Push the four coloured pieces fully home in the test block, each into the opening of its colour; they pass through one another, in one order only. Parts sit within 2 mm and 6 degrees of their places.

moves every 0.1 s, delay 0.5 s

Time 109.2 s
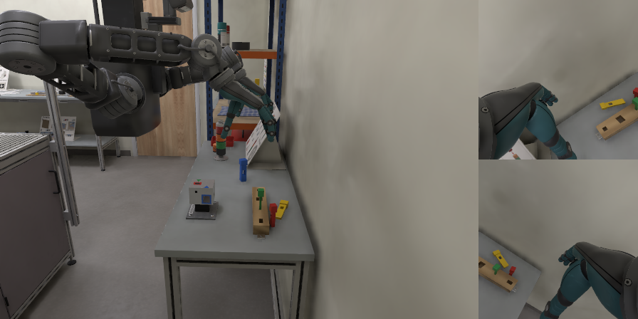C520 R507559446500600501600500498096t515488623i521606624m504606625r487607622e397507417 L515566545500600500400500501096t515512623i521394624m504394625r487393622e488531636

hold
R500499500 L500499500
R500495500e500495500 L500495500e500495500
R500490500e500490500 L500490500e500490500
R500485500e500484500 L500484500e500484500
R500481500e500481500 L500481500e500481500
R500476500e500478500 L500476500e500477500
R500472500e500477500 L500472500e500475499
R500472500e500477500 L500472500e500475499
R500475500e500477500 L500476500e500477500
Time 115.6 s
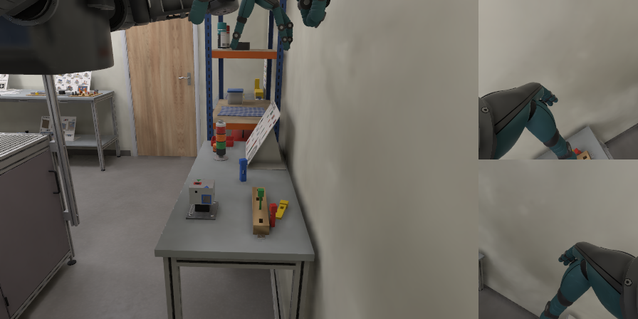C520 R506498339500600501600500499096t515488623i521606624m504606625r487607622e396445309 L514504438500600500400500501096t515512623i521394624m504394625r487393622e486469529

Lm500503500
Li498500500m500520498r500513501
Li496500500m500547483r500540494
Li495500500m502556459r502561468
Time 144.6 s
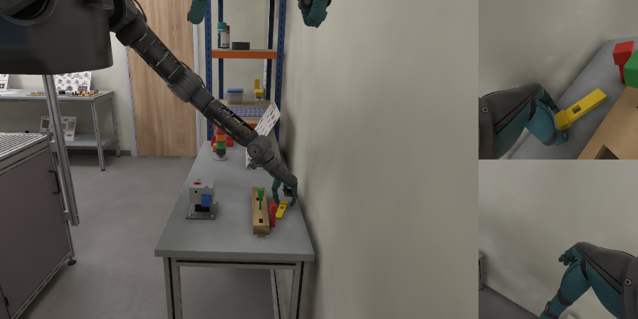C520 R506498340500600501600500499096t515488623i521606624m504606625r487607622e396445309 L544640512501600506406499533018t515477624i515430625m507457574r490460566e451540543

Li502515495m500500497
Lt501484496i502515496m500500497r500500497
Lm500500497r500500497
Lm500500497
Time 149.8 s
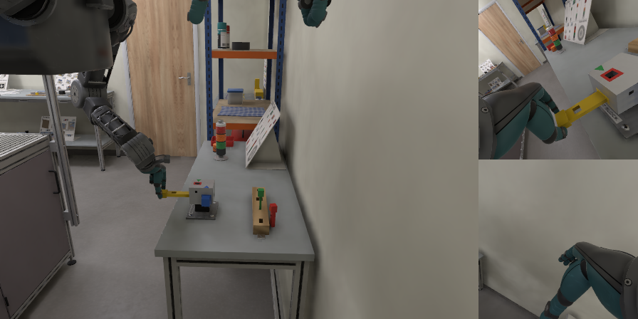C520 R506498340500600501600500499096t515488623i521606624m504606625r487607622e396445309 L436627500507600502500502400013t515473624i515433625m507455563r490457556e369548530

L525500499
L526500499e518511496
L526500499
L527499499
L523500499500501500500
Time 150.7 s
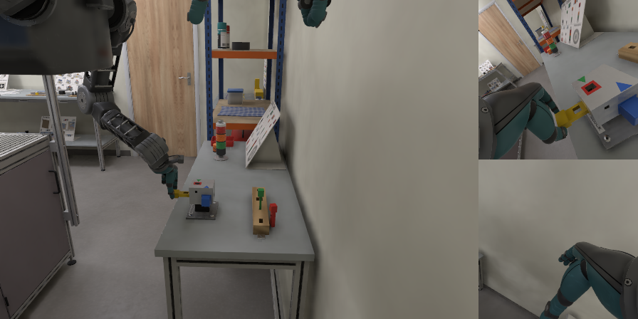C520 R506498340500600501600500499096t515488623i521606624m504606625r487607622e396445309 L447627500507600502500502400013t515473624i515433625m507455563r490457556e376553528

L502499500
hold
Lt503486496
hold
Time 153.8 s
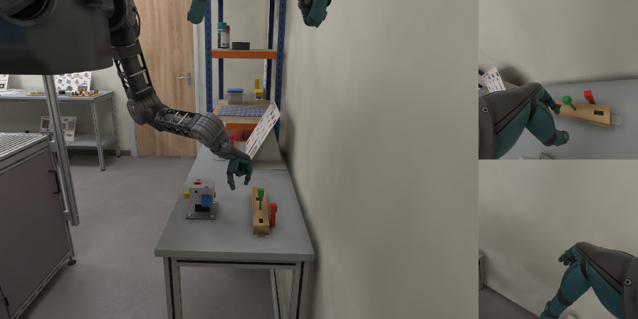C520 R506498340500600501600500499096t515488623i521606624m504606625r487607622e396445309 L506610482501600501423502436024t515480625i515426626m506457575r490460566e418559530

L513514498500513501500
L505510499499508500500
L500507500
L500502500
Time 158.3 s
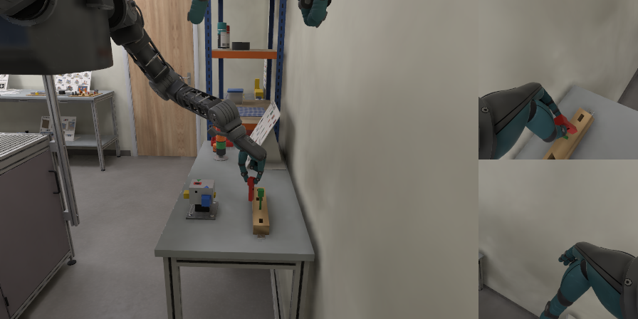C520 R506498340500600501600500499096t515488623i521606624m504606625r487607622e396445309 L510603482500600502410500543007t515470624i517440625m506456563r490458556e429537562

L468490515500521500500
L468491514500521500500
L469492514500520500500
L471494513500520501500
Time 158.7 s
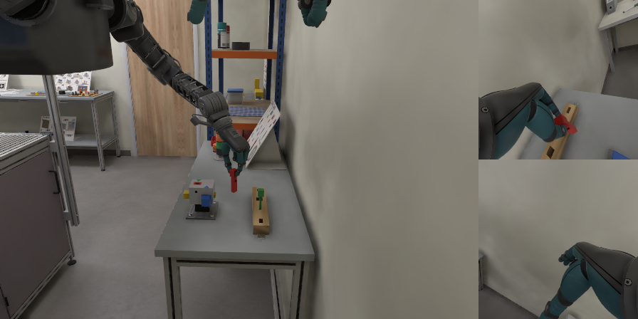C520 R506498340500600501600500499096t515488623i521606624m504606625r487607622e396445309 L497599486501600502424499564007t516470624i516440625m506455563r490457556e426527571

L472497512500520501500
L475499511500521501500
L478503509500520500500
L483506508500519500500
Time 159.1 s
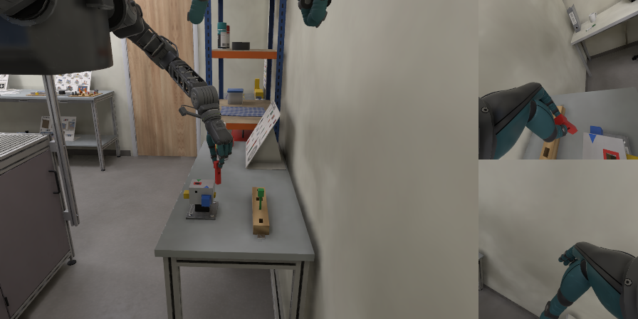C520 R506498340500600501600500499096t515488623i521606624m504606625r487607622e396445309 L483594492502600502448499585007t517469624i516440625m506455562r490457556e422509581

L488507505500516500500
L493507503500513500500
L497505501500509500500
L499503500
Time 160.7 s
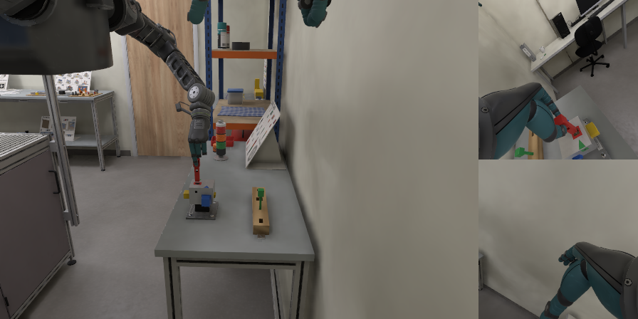C520 R506498340500600501600500499096t515488623i521606624m504606625r487607622e396445309 L467597499502600502498498600007t516469624i516440625m506455562r490457556e421503583

L500506500
L500506501
L500505501
L500502500
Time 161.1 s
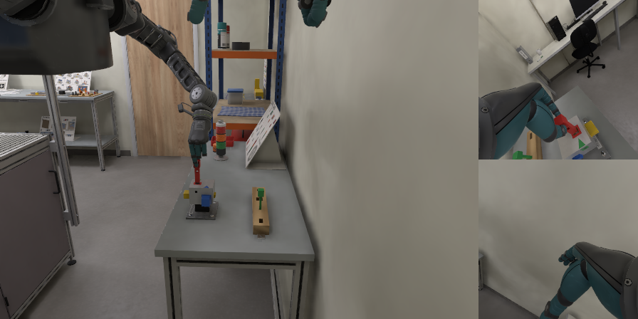C520 R506498340500600501600500499096t515488623i521606624m504606625r487607622e396445309 L467598499502600502503498600007t516469624i516440625m506455562r490457556e422504582

hold
hold
L500507500
L500515500500499500500
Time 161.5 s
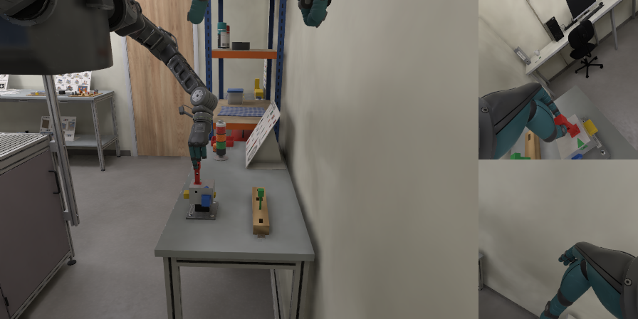C520 R506498340500600501600500499096t515488623i521606624m504606625r487607622e396445309 L467600499502600502505498600007t516469624i516440625m506455562r490457556e423506582

L499521499
L499521500501499499500
L500518500501499499500
L500515500
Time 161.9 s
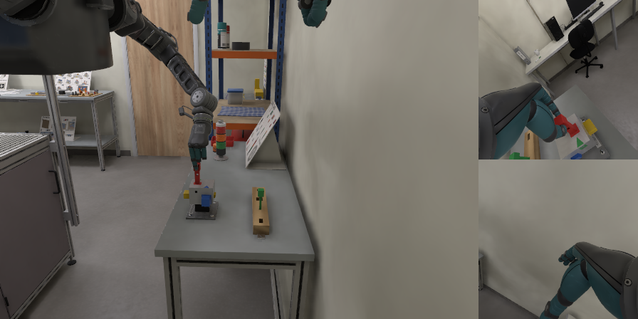C520 R506498340500600501600500499096t515488623i521606624m504606625r487607622e396445309 L467601499502600502505498600007t516469624i516440625m506455562r490457556e423507581

L500512500500499500500
L499509500
hold
hold
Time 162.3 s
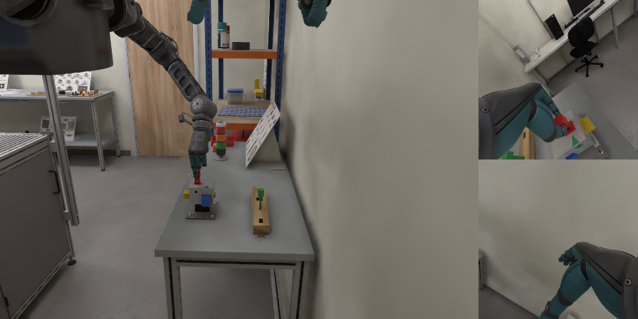C520 R506498340500600501600500499096t515488623i521606624m504606625r487607622e396445309 L467608499502600503503497600007t516469624i516440625m506455562r490457556e423511580

L500501500
hold
hold
L500500500t500492498i501507498
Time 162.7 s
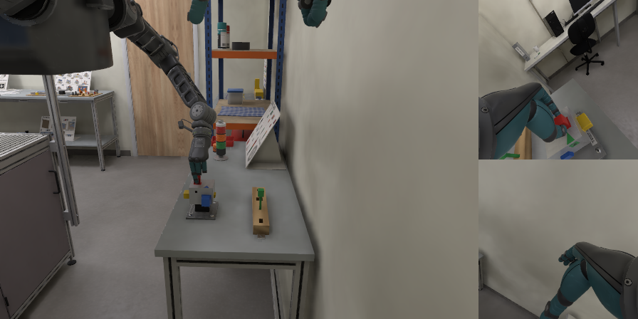C520 R506498340500600501600500499096t515488623i521606624m504606625r487607622e396445309 L467613499502600503502497600007t515469624i516440625m506455562r490457556e423513579

Lt500499500i500501500
L500499500t500502500i500498500
Lt500504500i500496500
L500498500t500509500i500490500m500500502r500501502
L501497500t500509500i500490500m500503504r500501505
L503492499500498500500t500505500i500493500m500500505r500501505
L505488499500495499500t500501500m500500506r500501505
L509486498501490499500m500500506r500501505
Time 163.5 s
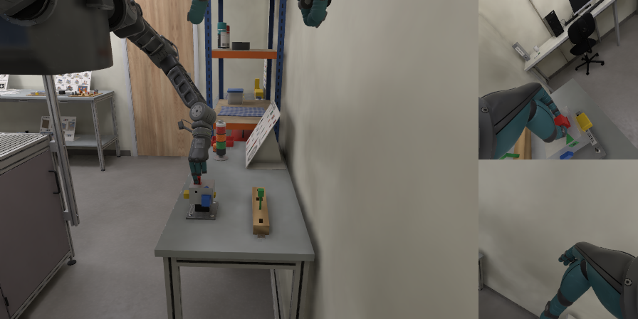C520 R506498340500600501600500499096t515488623i521606624m504606625r487607622e396445309 L467613499502600503502497600011t515472624i515437625m506455562r490457556e423513579

L512489497502485498500m500500506r500501504
L517492495502482498500m500500504r500501503
L520494494502481497500
L524495493502480497500
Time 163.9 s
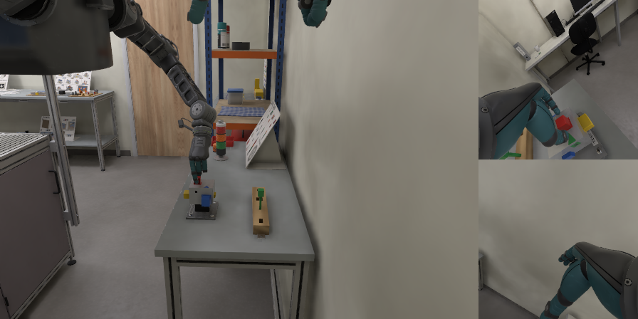C520 R506498339500600501600500499096t515488623i521606624m504606625r487607622e396445309 L468610499503600503499497600022t515479624i515428625m506456568r490458561e423512580

L526497493502480497500
L526499493502480498500
L527499493502480497500t500501500i500499500e503518491
L528499493502480497500
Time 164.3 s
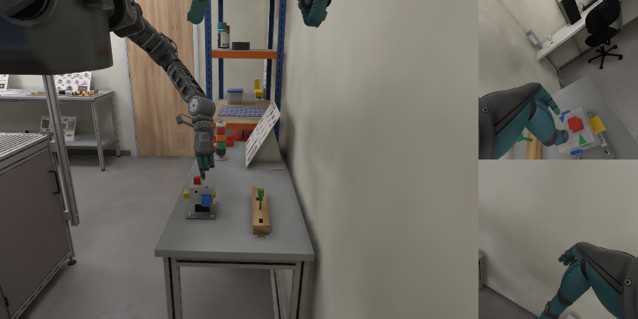C520 R506498340500600501600500499096t515488623i521606624m504606625r487607622e396445309 L474606497504600507477494597022t515479624i516428625m506456574r490460566e423511580

L530499493502480497500
L529501493502480497500
L529501493502480497500
L528501493502480497500
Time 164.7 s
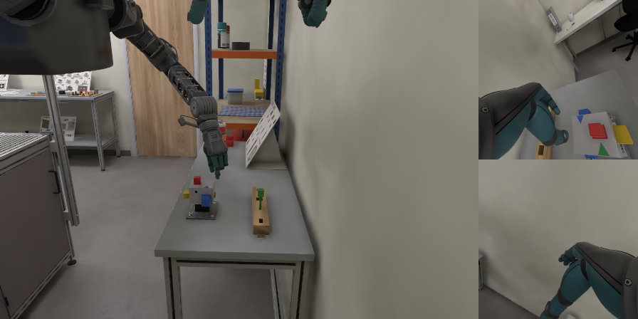C520 R506498340500600501600500499096t515488623i521606624m504606625r487607622e396445309 L484605495505599510454493588022t515479624i516428625m506456574r490460566e423516578

L529500493503481497500
L528501492503481497500
L528502493503481497500
L526502493502480497500
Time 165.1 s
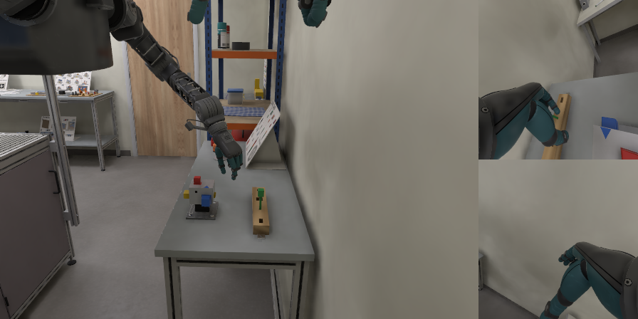C520 R506498340500600501600500499096t515488623i521606624m504606625r487607622e396445309 L495605493506599515431493572023t515479624i516427625m506456574r490460566e424525573

L525503494502480496500
L523504494502481497500
L521506495503481497500
L517507497503481497500
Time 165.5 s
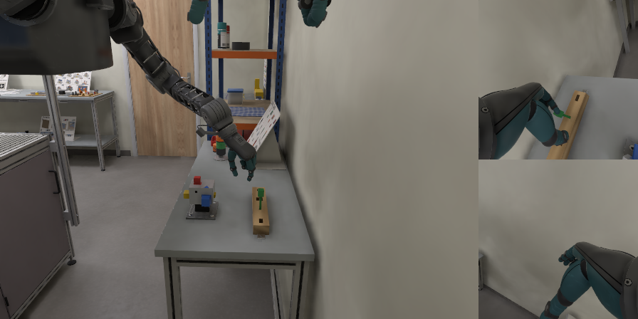C520 R506498340500600501600500499096t515488623i521606624m504606625r487607622e396445309 L508606490504598520412494548023t515480624i516427625m506456574r490460566e427539561

L512508498502483497500
L507507499502487498500
L504506500502490498500
hold
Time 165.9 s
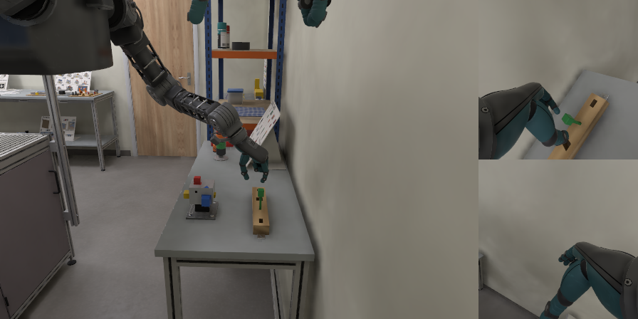C520 R506498340500600501600500499096t515488623i521606624m504606625r487607622e396445309 L516607489502597523403496525023t515480624i516427625m506456574r490460566e430545552

hold
L500500501500500500500
hold
hold
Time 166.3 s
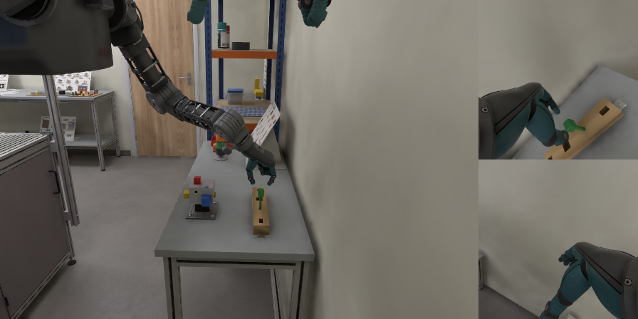C520 R506498340500600501600500499096t515488623i521606624m504606625r487607622e396445309 L521610488500597526400499504023t515480624i516427625m506456574r490460566e432551542

L500509501t500497500i500503500e502499501
L500516502t500492499i500507499m500500498r500500498
L500520502t500495500i500505500m500500501r500500501
L500518501m500500501r500500501
L500512501t501493499i501507499m500500499r500500499
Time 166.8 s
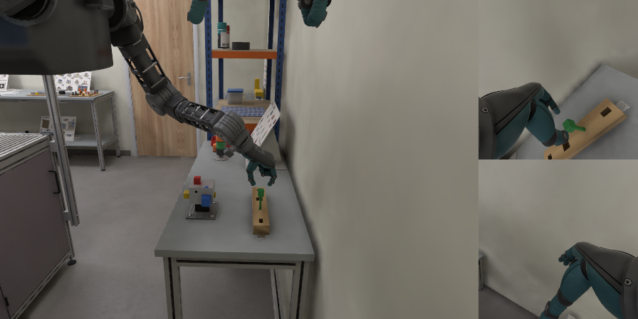C520 R506498340500600501600500499096t515488623i521606624m504606625r487607622e396445309 L521611488500596527400500500023t515480624i516427625m506456574r490460566e432552540

Lt500498500i500503500m499500500r500499500
Lt499501500i499499500m500500501r500500501
Lt499499501i499502501r500500501
Lm500500501
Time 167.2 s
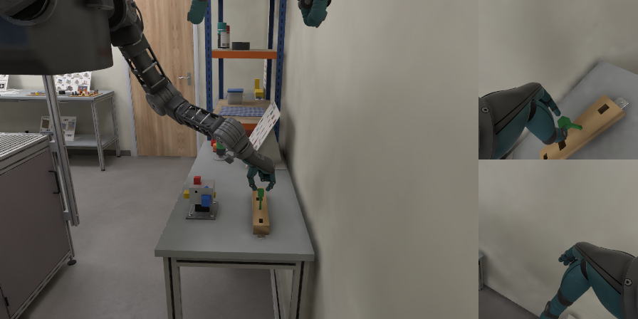C520 R506498340500600501600500499096t515488623i521606624m504606625r487607622e396445309 L521617489500596527400500501015t515474624i516432625m507456574r490460566e432553539

Lt500496500i500505500
Lt500495500i501506500
Lt500497499i500504499
Lt501491498i502510497m500500498r500500498
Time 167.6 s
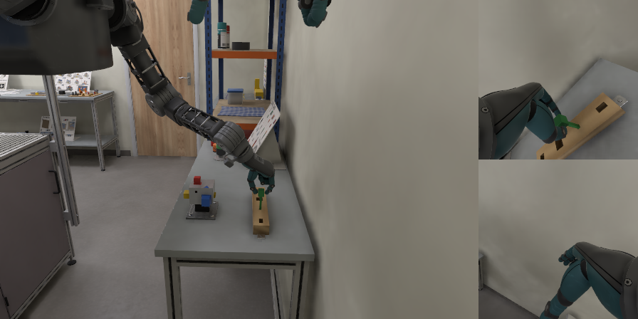C520 R506498340500600501600500499096t515488623i521606624m504606625r487607622e396445309 L521619489500596527400500501012t515472624i515434625m506456574r490460566e432553539

Lt501485495i502515494m500500497r500500497
Lt502483495i503515495
Li502515495m500500497r500500497
Lt502483495m500500497r500500497
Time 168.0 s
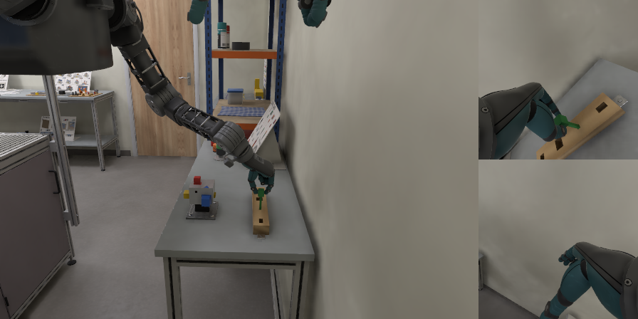C520 R506498340500600501600500499096t515488623i521606624m504606625r487607622e396445309 L521619489500596527400500501008t515470625i515438626m506456574r490460566e432553539

Lm500500497
Lm500500497r500500497
hold
Lm500500497r500499497
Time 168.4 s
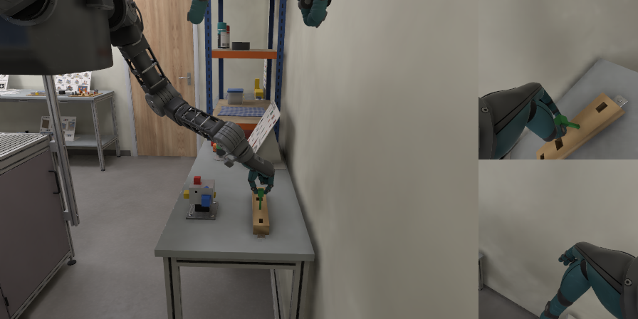C520 R506498340500600501600500499096t515488623i521606624m504606625r487607622e396445309 L521619489500596527400500501006t515469624i516439625m506456572r490460563e432553539

L500495500
L500486500m500500497r500499498
L500479500499500501500
L500477501497499502500m500500497r500499499
L500480503493499505500
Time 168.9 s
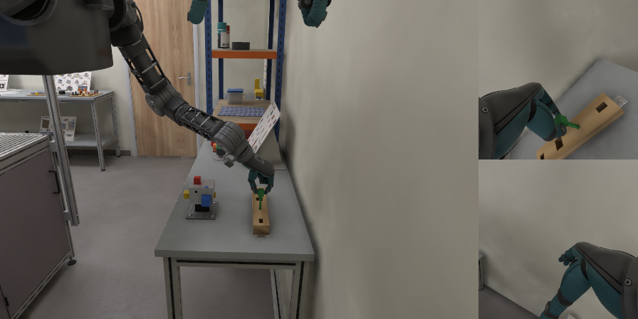C520 R506498340500600501600500499096t515488623i521606624m504606625r487607622e396445309 L521619489500596527400500501006t515469624i515439626m506456567r490459559e432553539

L500483505489499508500
L498486508486499511500
L495488510484498511500
L492490513483498511500
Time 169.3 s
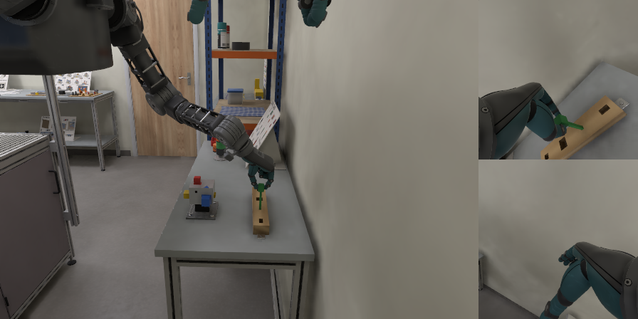C520 R506498340500600501600500499096t515488623i521606624m504606625r487607622e396445309 L521612489499597525400499500006t515469624i515439626m506456564r490458557e432552541

L490492515482499510500
L488493517482499509500
L486494519482498509500
L483495521482498508500e482483527
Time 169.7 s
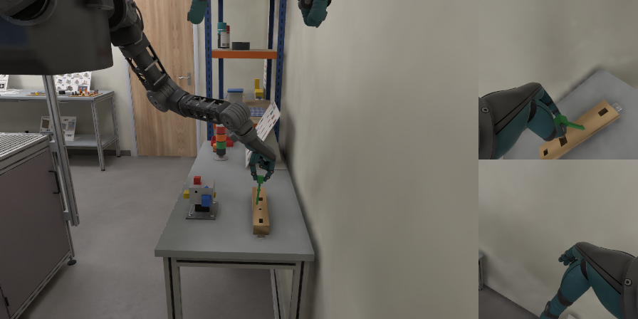C520 R506498340500600501600500499096t515488623i521606624m504606625r487607622e396445309 L519606491486599507401486500006t515469624i515439626m506456563r490458556e431549547

L481496523481498507500
L478497526481498506500
L476499527480497506500
L474500529480497505500
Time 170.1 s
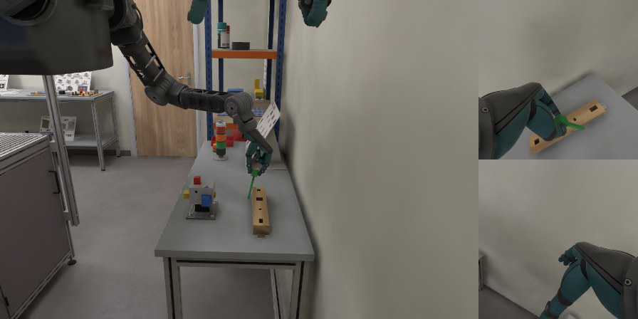C520 R506498340500600501600500499096t515488623i521606624m504606625r487607622e396445309 L514603496474595482403474503006t515469624i515439626m506456563r490458556e426544555

L471501530480497503500
L469502531480496501500
L467504532480496500500e461491505
L466507533480495499500
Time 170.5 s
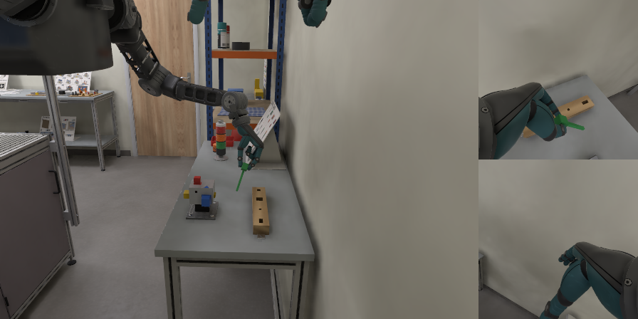C520 R506498340500600501600500499096t515488623i521606624m504606625r487607622e396445309 L507601504469586461405469507006t515469624i515439626m506456563r490458556e419538563

L465510533480495497500
L464515532481494496500
L465519530482494494500
L467523525482494493500
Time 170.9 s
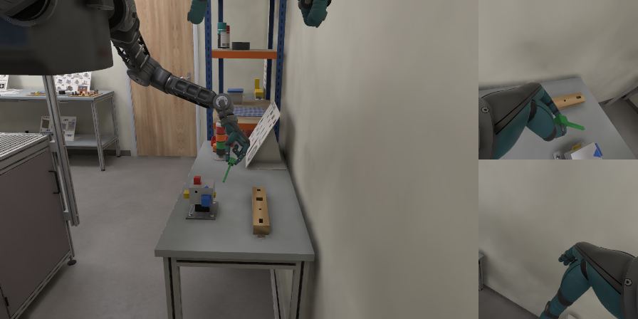C520 R506498340500600501600500499096t515488623i521606624m504606625r487607622e396445309 L495601515469571437406469511006t515469624i515439626m506456563r490458556e406530571

L470527521483494492500
L474529515484494492500
L479529509485493492500
L487525503488494492500
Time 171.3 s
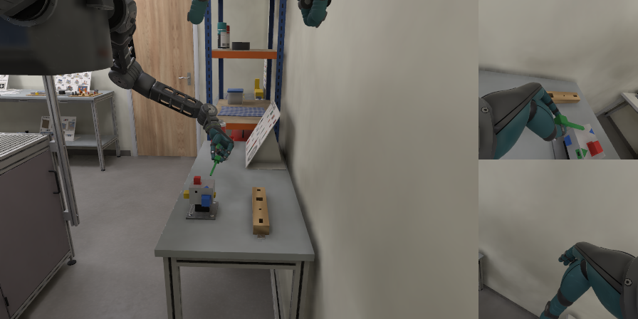C520 R506498340500600501600500499096t515488623i521606624m504606625r487607622e396445309 L481605527478554419403477511006t515469624i515439626m506456563r490458556e390532566

L493519499491495494500
L498511498495497496500
hold
hold
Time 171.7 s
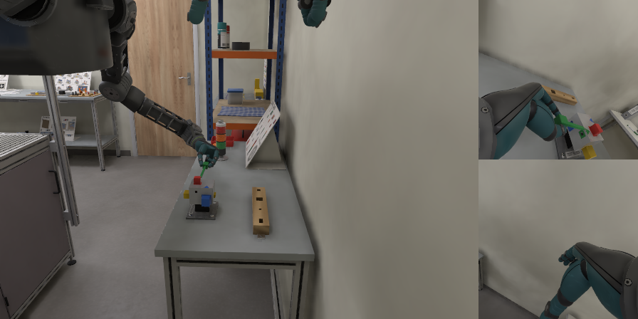C520 R506498340500600501600500499096t515488623i521606624m504606625r487607622e396445309 L469614534491535407401491506006t515469624i515439626m506456563r490458556e385542554

hold
L500500495500501500500
L500500491
L500501490
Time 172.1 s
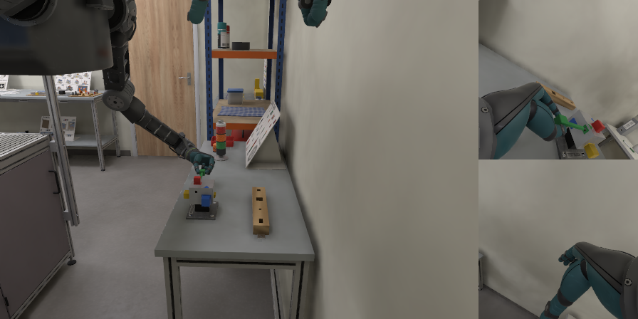C520 R506498339500600501600500499096t515488623i521606624m504606625r487607622e396445309 L467621534500525403400499500006t515469624i515439626m506456563r490458556e389550546

L500501492
L500500495
hold
hold
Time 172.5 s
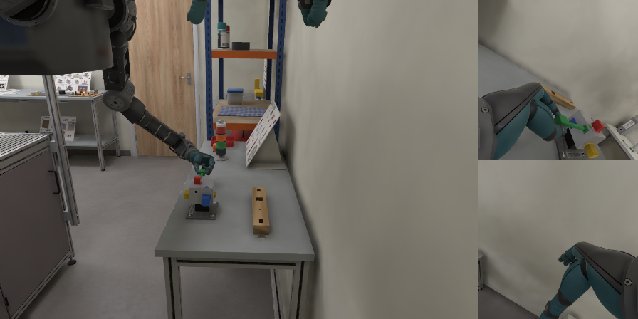C520 R506498340500600501600500499096t515488623i521606624m504606625r487607622e396445309 L467621533499525403400500501006t515469624i515439626m506456563r490458556e389550546

hold
hold
L500500492
L500500484
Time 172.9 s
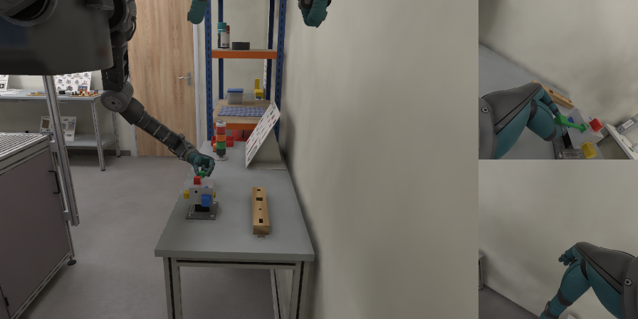C520 R506498340500600501600500499096t515488623i521606624m504606625r487607622e396445309 L467621530499525403400499501006t515469624i515439626m506456563r490458556e388550545

L499500477e492500494
L499500477e492500494
L500500477500500499500e492501493
L500500476
L499500480
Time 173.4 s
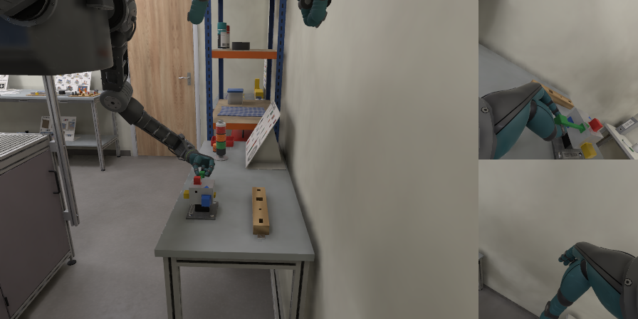C520 R506498340500600501600500499096t515488623i521606624m504606625r487607622e396445309 L467621528499525403400499501006t515469624i515439626m506456563r490458556e388550544

L499499484
L500500488
L500500491
L500500494
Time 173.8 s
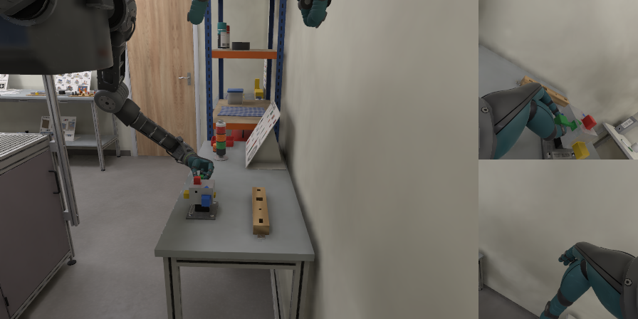C520 R506498340500600501600500499096t515488623i521606624m504606625r487607622e396445309 L467621519499525403400500501006t515469624i515439626m506456563r490458556e385551542

hold
hold
L500500498t502488496i502512496m500499500r500499500
L500500499t501496499i501504499m500499500r500499500
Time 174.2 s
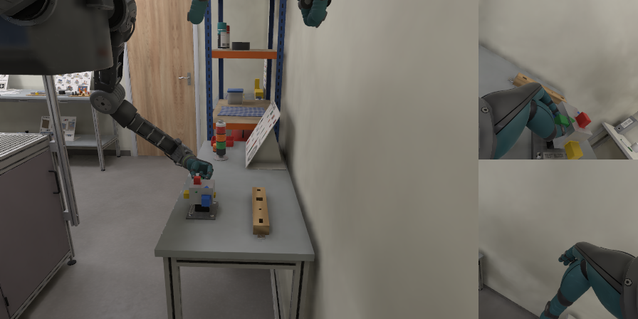C520 R506498340500600501600500499096t515488623i521606624m504606625r487607622e396445309 L467621513499525403400500501006t515469624i515439626m506456563r490458556e382551539

Lt500501500i500499500m500501500r500501500
L500500500t500503500i500497500m500501500r500501500
Lt500505500i499495500
L500500503t500510500i499489500m500499504r500501504
L500499511t501507500i500491500m500501504r500501505
L501495520i500495500m500501508r500500507
L501483527m500501507r500501506
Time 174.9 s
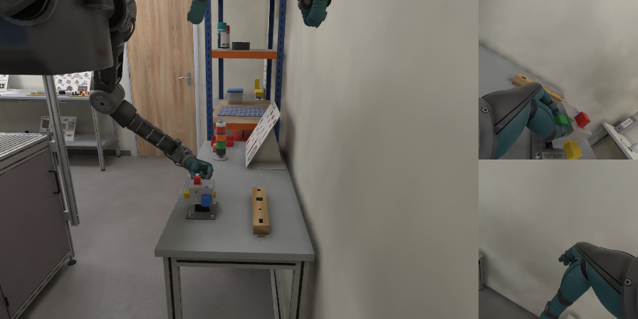C520 R506498340500600501600500499096t515488623i521606624m504606625r487607622e396445309 L467621513499525403400500501009t514471624i515437626m507456563r490458556e382551539

L501471529m500500506
L500463527m500500502e487481521
L501461521m500499502r500500501e486480520
L501468515
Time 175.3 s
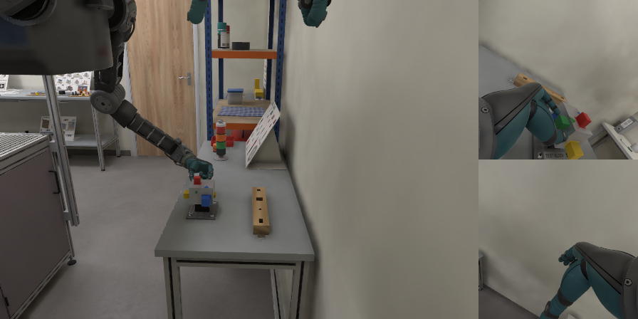C520 R506498339500600501600500499096t515488623i521606624m504606625r487607622e396445309 L467620516499525403400500501021t515479624i515427626m507457567r490459561e382551540

L501477510
L500488505
hold
L500500500
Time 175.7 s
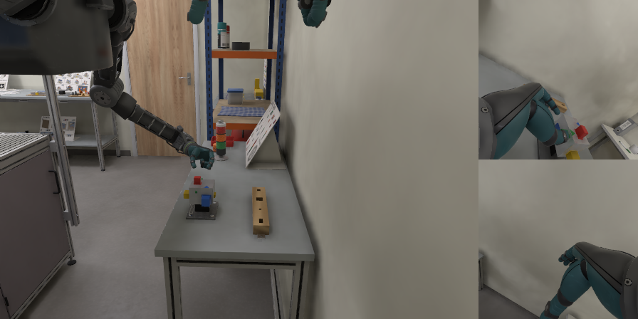C520 R506498340500600501600500499096t515488623i521606624m504606625r487607622e396445309 L467607527499525403400500501022t515479624i515427626m507457573r490460565e378544547

hold
hold
hold
hold
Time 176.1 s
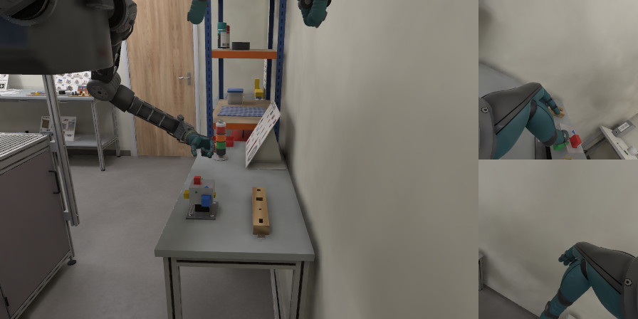C520 R506498340500600501600500499096t515488623i521606624m504606625r487607622e396445309 L467601530499525403400500501022t515479624i515427626m507456574r490460566e375541550

hold
hold
hold
hold
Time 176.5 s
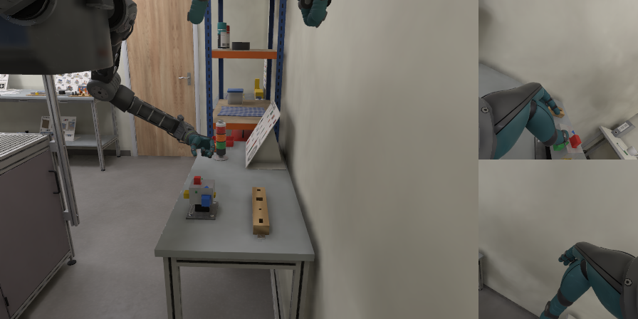C520 R506498340500600501600500499096t515488623i521606624m504606625r487607622e396445309 L467601529499525403400500501022t515479624i515427626m507456574r490460566e375541550

hold
hold
hold
